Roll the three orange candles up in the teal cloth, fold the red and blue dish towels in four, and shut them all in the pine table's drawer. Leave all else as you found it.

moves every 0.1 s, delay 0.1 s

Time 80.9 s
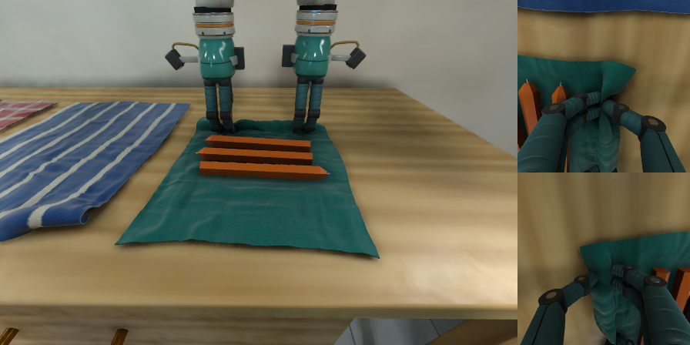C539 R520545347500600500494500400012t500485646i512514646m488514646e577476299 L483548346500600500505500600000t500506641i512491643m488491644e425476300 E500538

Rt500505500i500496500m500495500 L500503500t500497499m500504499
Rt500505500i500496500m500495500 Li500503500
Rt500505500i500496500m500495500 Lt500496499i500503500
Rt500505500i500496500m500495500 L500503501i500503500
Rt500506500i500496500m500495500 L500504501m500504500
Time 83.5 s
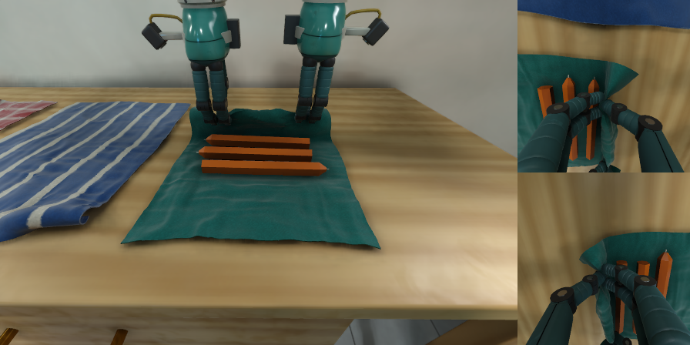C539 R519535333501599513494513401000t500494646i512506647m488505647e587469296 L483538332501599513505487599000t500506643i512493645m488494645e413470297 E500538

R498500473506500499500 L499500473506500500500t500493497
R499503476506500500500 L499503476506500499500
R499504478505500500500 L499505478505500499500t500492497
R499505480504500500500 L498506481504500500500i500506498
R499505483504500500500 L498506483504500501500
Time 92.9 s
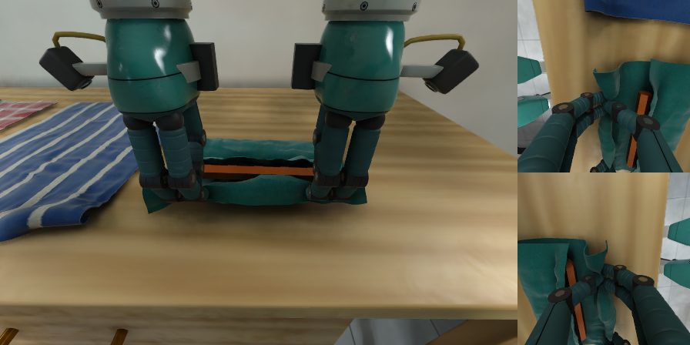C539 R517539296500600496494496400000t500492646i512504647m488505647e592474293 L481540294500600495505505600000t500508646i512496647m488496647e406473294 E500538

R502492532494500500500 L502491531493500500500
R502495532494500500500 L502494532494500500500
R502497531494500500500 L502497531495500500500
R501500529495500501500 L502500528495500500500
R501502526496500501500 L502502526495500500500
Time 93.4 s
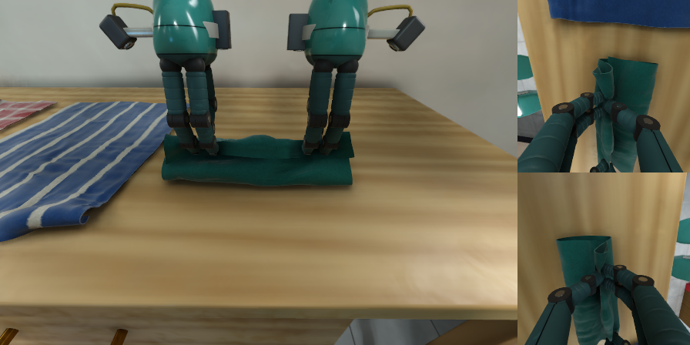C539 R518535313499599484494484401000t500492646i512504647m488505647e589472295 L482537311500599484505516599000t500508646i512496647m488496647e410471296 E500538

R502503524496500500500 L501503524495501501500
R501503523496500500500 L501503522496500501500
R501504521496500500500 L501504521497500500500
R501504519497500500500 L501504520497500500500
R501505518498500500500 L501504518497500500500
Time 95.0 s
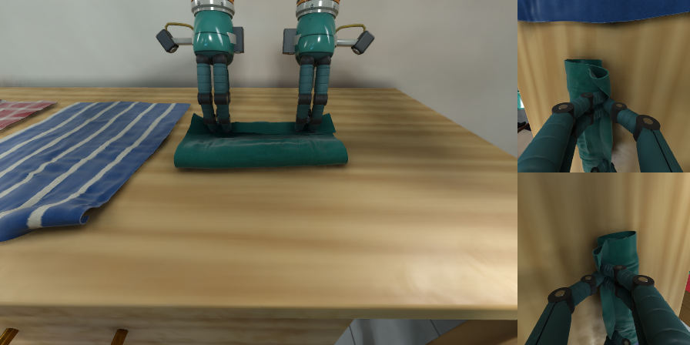C539 R519539334498596471495471404000t500492646i512504647m488505647e575475299 L483540332499596471506529595000t500508646i512496647m488496647e427474300 E500538

R500500498505501499500t500486499i500517500m500516500 L499499498506500500500t500514499i500483500m500483499
R500499497508501499500t500481500i500521500m500520500 L499499497508500500500t500519500i500479500m500478500
R500499497509500499500t500482501i500519501m500517501 L500499497508500500500t500517501m500481500
R500499497508500500500t500491500i500510500 L500499497508500500500i500491500m500490500
R500499497508500500500 L500499497508500500500t500503500
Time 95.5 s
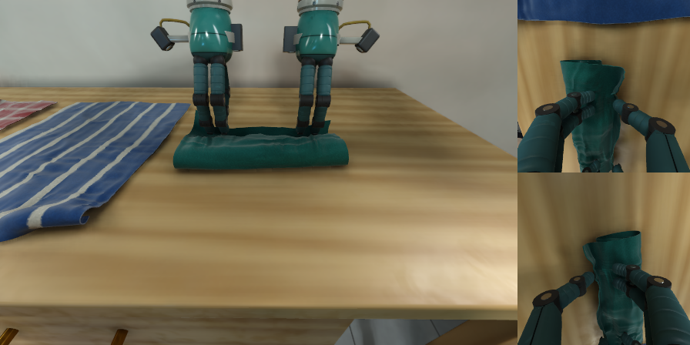C539 R520539333499598482494482402030t500476646i512523647m488522646e579473298 L483540331499598481506519598030t500524645i512478646m488478647e422473300 E500538

R500499497508500500500i500501500m500501500 L499499497508500500500
R499499497508500500500 L500499497509500500500
R500499496509500499500 L500500497509500499500
R500500495511500499500 L500501495511500499500
R500500495512500499500 L499502495512500500500
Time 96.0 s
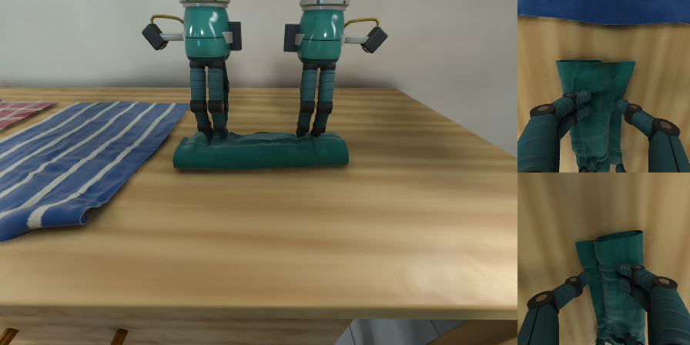C539 R519538332500600498494498400037t500473645i512526647m488526647e584472297 L483539330499600498506502600036t500527645i512474646m488474646e416471298 E500538

R499501500510500500500 L500502500510500500500e493496498
R500502508507500500500 L501502508507500499500
R501502514 L501502514
R501502518 L501502518
R501502520 L501502519
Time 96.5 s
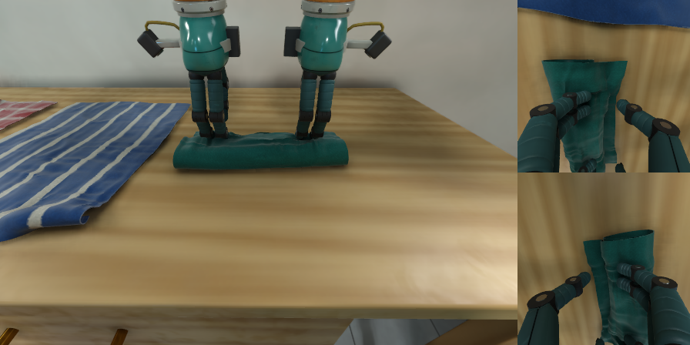C539 R520539336501599514494514401037t500473645i512526647m488526647e586471296 L483541334500599513506487599036t500527645i512474646m488474646e415470298 E500538

R501503519 L501503519
R501503518 L501503519
R501500519499500500500 L501500519500500500500
R501492518497500500500 L501492517497500500500
R502485513496500500500 L500485513495500500500
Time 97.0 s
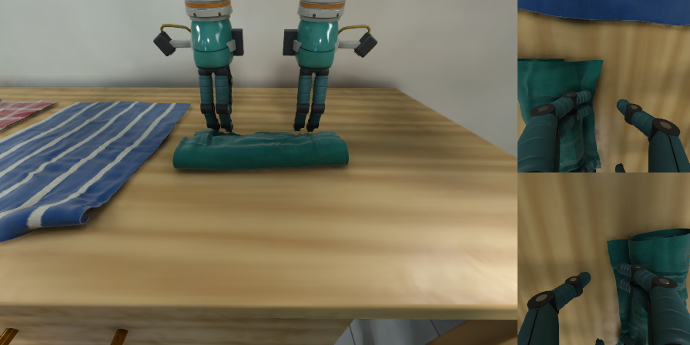C539 R520539346501599512494512401037t500473645i512526647m488526647e581471298 L483541344500599512506488599036t500527645i512474646m488474646e420471299 E500538

R506484496495500500500 L493482498495500500500
R511487478496500500500e518489496 L487485480496500500500
R515490463497500500500 L480488465497500501500
R516492454497500500500 L477490457497500501500
R517493451496500501500 L477490455497500500500
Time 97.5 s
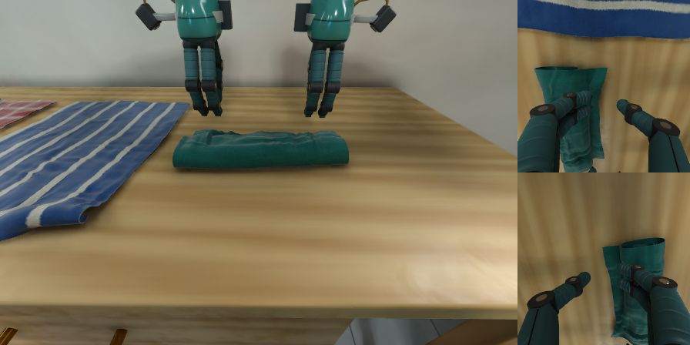C539 R525532337501600505494505400037t500473645i512526647m488526647e591466295 L477533335500600504506496600036t500527645i512474646m488474646e410466296 E500538

R517494453496500501500 L478491456497500500500e469489485
R514495461497500500500 L481493463497500501500
R510497472 L486495473
R505499486 L493499486498500500500
R501500496
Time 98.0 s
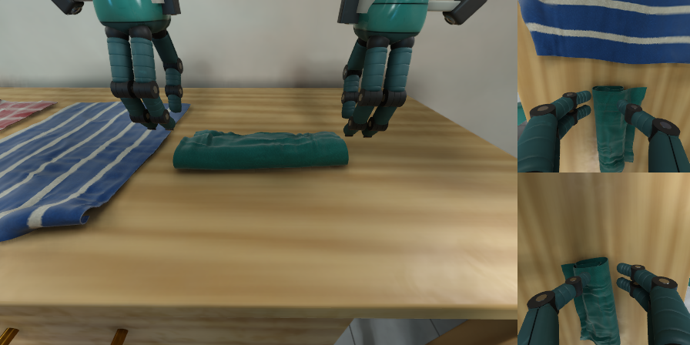C539 R532530317500600501494501400037t500473645i512526647m488526647e602465289 L468529317499600501506499600036t500527645i512474646m488474646e398463290 E500538

R500500500499500500500
hold
hold
B493501500
B480503500
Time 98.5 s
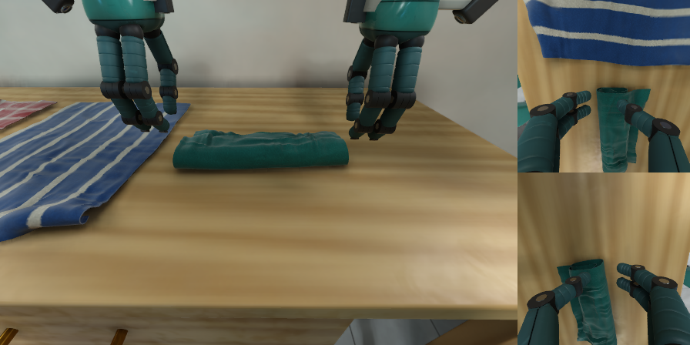C539 R532529316500600500494500400037t500473645i512526647m488526647e602465289 L467529316500600500506500600036t500527645i512474646m488474646e398463290 E500538

B465505500
B453506500
B444507500
B441508499
B442508499
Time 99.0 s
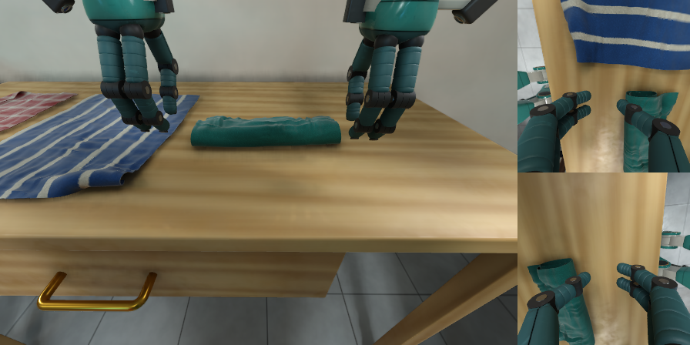C539 R532529316500600500494500400037t500473645i512526647m488526647e602465289 L467529316499600500506500600036t500527645i512474646m488474646e398463290 E500538

B446507500
B454506500
B466505500
B479503500
hold
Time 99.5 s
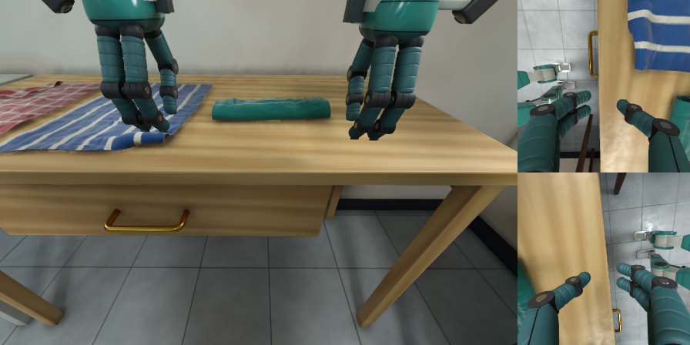C538 R532529316500600501494501400037t500473645i512526647m488526647e602465289 L467529316500600500506500600036t500527645i512474646m488474646e398463291 E500538

hold
hold
hold
hold
hold
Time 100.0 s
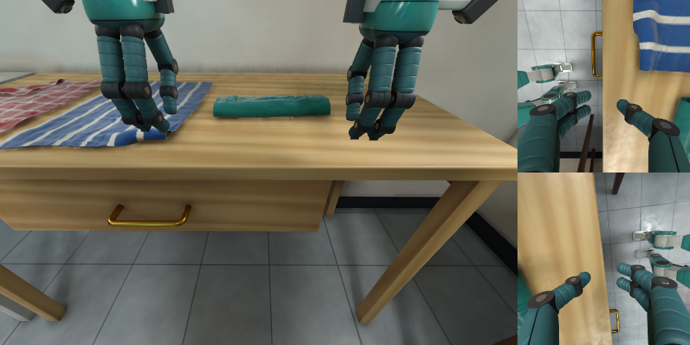C539 R532530316500600500494500400037t500473645i512526647m488526647e602464288 L467529316500600500506500600036t500527645i512474646m488474646e398463290 E500538

hold
L495505496504501498500t500499500i500501500m500501500
L488510490509502495500t500498500
L478518482516503491500t500494498i500504499m500504499
L472524477522504488500t500498500i500501500m500501500
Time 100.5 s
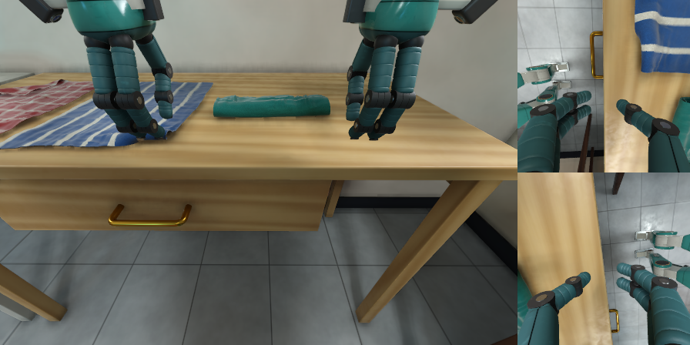C539 R532530316500600500494500400037t500473645i512526647m488526647e602465288 L465531314503600506507494600035t500526645i512475646m488475646e392464287 E500538

L471526474523505487500t500495499i500504499m500505499
L472525475522505488500t500500501i500500501m500501500
L478520480518504490500t500495499i500504500m500504500
L488512489512503494500t500502501i500499501m500499501
L494508496507502497500
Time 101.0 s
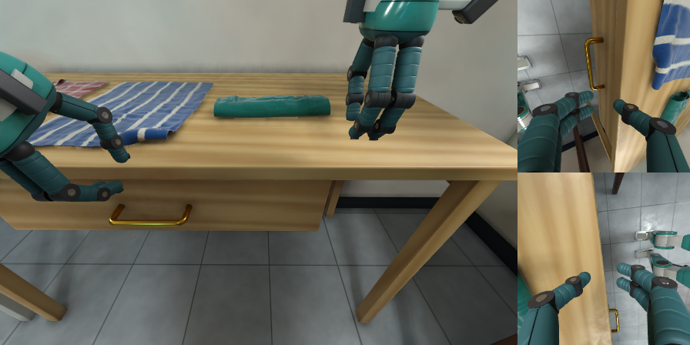C539 R532529316500600500494500400037t500473645i512526647m488526647e602465289 L451544302526587541509455589027t500522645i512478646m488478646e368467259 E500538

L496507498505501497500
L495507498505501497500
L495507497505501498500
L496508497505501498500e495509487
L497508497505502497500e494515481
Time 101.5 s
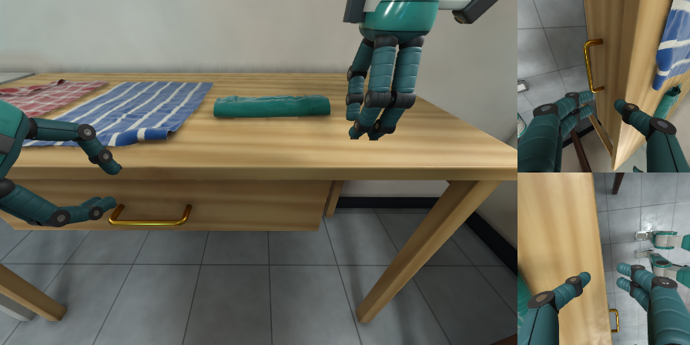C539 R532529316500600500494500400037t500473645i512526647m488526647e602465289 L449548300532580550509444583029t500524646i512477647m488477647e364470250 E500538

L496508496505502497500e494519476
L499508496505502497500e494529470
L499507496505502497500e495536462
L494510497505501497500e498541453
L493515500508501496500e504550443
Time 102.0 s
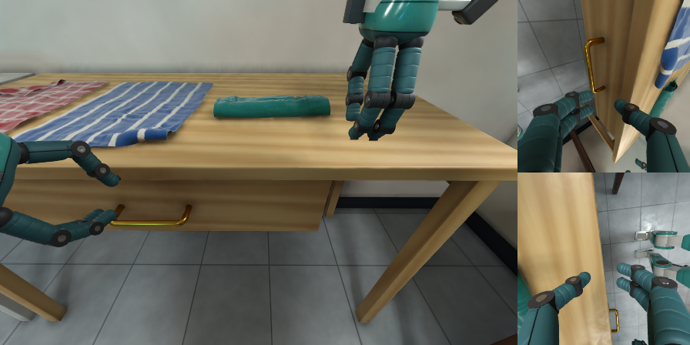C539 R532530316500600500494500400037t500473645i512526647m488526647e602465289 L448552298538574555508438578029t500524646i512477647m488477647e362482237 E500538

L494522501510501495500e512554439
L494525501511501494500e518548444
L495525501512502494500e520537454
L496525502511502495500e519528467
L498524503510501495500e517522479
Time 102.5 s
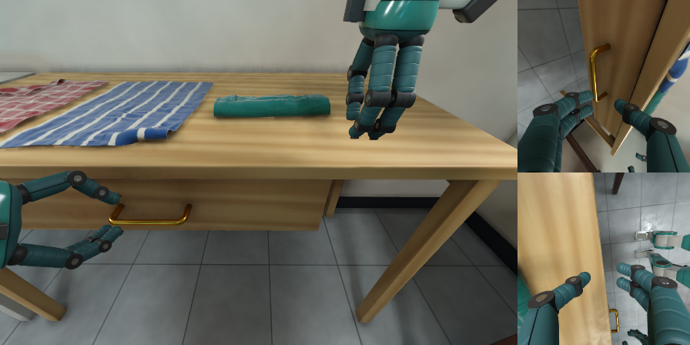C539 R532529316500600500494500400037t500473645i512526647m488526647e602464289 L445562299546559566503425566029t500524646i512477647m488477647e368506209 E500538

L499518502507501496500e512515488
Le505507495
hold
hold
hold
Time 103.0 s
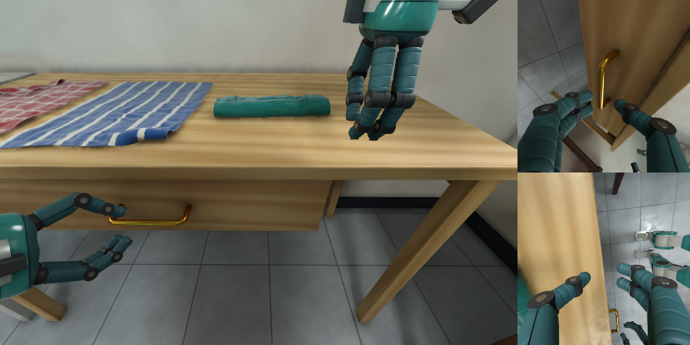C539 R532530316500600500494500400037t500473645i512526647m488526647e602465289 L444569300550550571500418557029t500524646i512477647m488477647e373513203 E500538

hold
L504503502t500499500i500501500m500501500
L507507506t500495499i500504499m500504499
L511511510t500499500i500502500m500502500
L512513512t500496499i500503499m500503499e516520506
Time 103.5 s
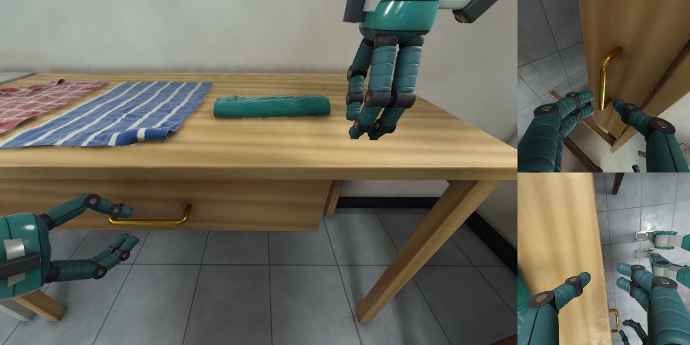C539 R532529316500600500494500400037t500473645i512526647m488526647e602464289 L447572302550550571500418558025t500521645i512479646m488480646e375516205 E500538

L511511511t500501500i500500501m500499500
L508508509
L505505506
L503503504e506507500
Li500500499e505505499
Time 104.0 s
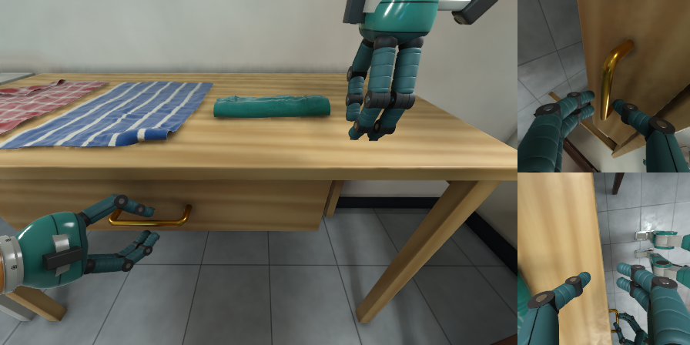C539 R532530316500600500494500400037t500473645i512526647m488526647e602465289 L452576306551550570500418558026t500522645i512479647m488479646e381523208 E500538

L500501501
hold
hold
Lt500497500i500503500m500503500
Lt500496500i500504500m500504500
hold
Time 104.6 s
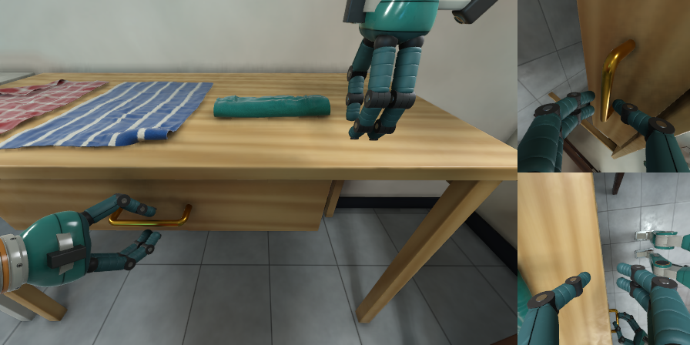C539 R532530316500600500494500400037t500473645i512526647m488526647e602465289 L452577307550550570500418558023t500520645i512480646m488480646e381523208 E500538

Lt500496500i500504500m500504500
Lt500496500i500504500m500504500
Lt500496500i500504500m500504500
Lt500499500i500504500m500504500
L500500500t500501500i500504500m500504500
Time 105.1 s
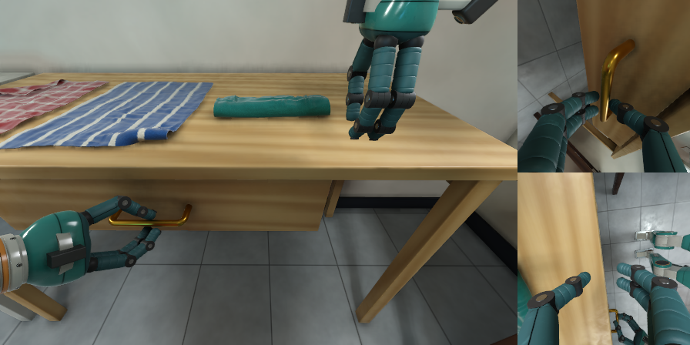C539 R532530316500600500494500400037t500473645i512526647m488526647e602465289 L452576307550550570500418558012t500515645i512486646m488486646e381523208 E500538

Li500504500m500504500
Lt500501500i500504500m500504500
Li500504500m500504500
Li500504500m500499500
Li500505500m500499500
Lt500488495i500508496m500509496
Lt500477489i500516491m500518492
Lt500478489i500517490m500518491
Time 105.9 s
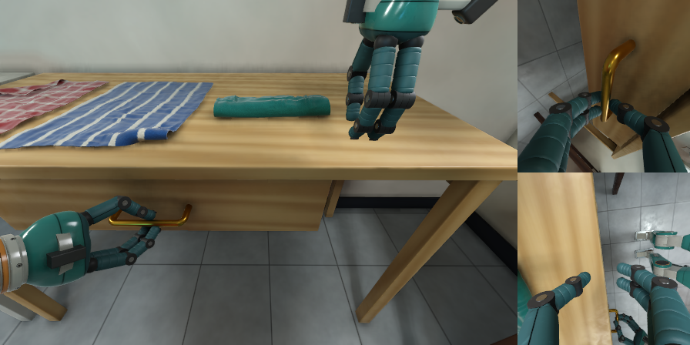C539 R532530316500600500494500400037t500473645i512526647m488526647e602465289 L452577307550550570501418558005t500514644i512493646m488491646e381523208 E500538

Li500517491m500518492
Lt500480490
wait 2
L500499498
L500499496
L500499490t500478489i500517491m500519491
L499499480501499500500t500475486i500520489m500521489
L500500468t500472483i500522487m500522488
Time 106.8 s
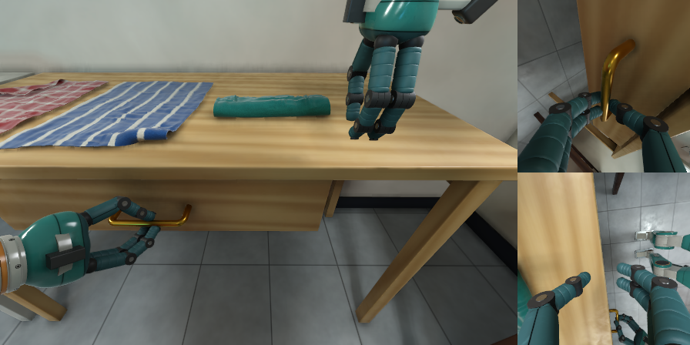C539 R532530316500600500494500400037t500473645i512526647m488526647e602464288 L452576305550549571501418557003t500514645i512493647m488495645e382523204 E500538

L499502459t500474484i500523486
L500501459500500500500t500479487i500515491m500513493
L500501459t500480488i500515492
L500500510t500505505i500494505m500493506
L500499527
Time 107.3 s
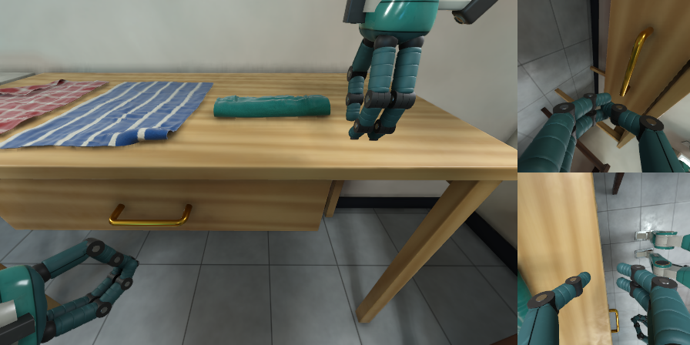C539 R532530316500600500494500400037t500473645i512526647m488526647e602465289 L451577286550550571500418558000t500505641i512501643m488502642e383520190 E500538

Lt500502503m500495504
Lt500498501
Lt500496500
Lt500497498i500503498m500503498
L499500503t500503499i500498499m500497499
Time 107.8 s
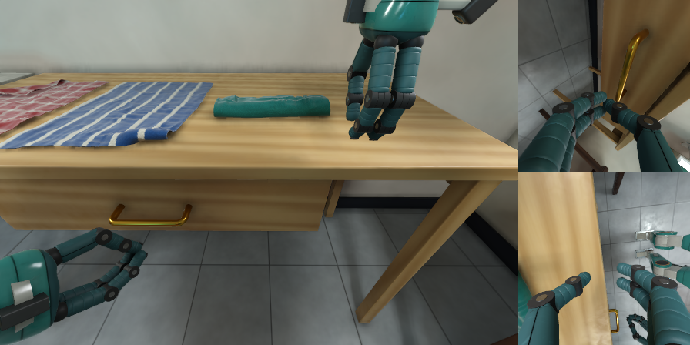C539 R532529316500600500494500400037t500473645i512526647m488526647e602465289 L451576293550549571500418557000t500507645i512496647m488496647e383521193 E500538

L498499505t500511500i500488500m500488500
L497499507t500515501i500482501m500482501
L496498508t500513501m500485501
L496498508i500491500e499501505
L496498509t500503500i500496500m500496500e500501505
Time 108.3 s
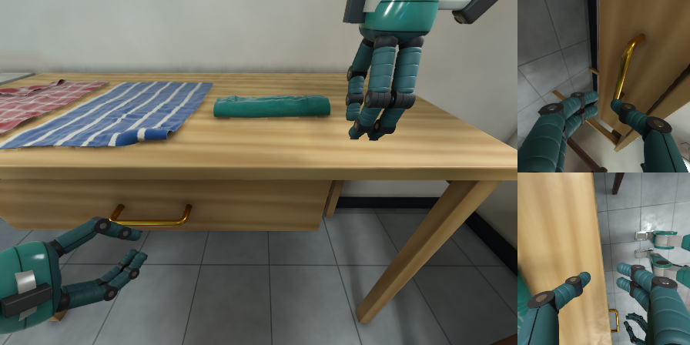C539 R532530316500600500494500400037t500473645i512526647m488526647e602465289 L450576296550549571500418557021t500520645i512482647m488482646e382521196 E500538

L496498509e499501506
L496498509e498500507
L496499508e498500506
L496497509e498500506
L496498509e499501506
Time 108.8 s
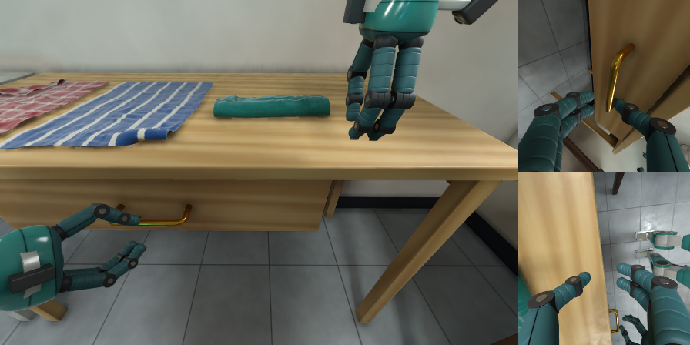C539 R532530316500600500494500400037t500473645i512526647m488526647e602465289 L448575301550549571500418557028t500523645i512478647m488478647e381521200 E500538

L498500510e501503507
L503504512e504506510
L507508513e507510512
L509508513e509511512
L508508512e509510511
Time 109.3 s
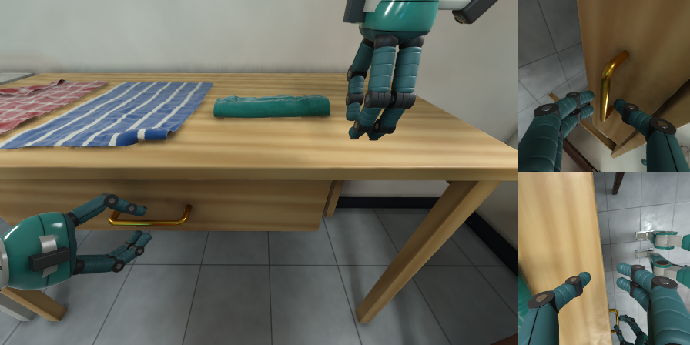C539 R532530316500600500494500400037t500473645i512526647m488526647e602465289 L449576307550550571500418557028t500523645i512478647m488478647e383525205 E500538

L507506509
L504505506
L502502503
hold
hold
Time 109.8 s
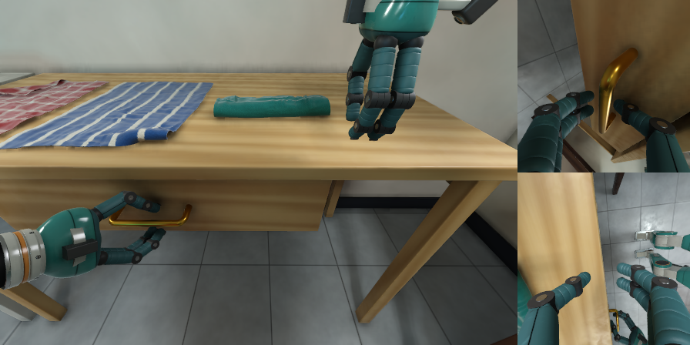C539 R532530316500600500494500400037t500473645i512526647m488526647e602465289 L452579310550549571500418557027t500523645i512478647m488478647e386528208 E500538

Li500501500m500501500
Lt500496500i500505500m500505500
hold
Lt500496500i500505500m500505500
Lt500496500i500505500m500505500
Lt500496500i500505500m500505500
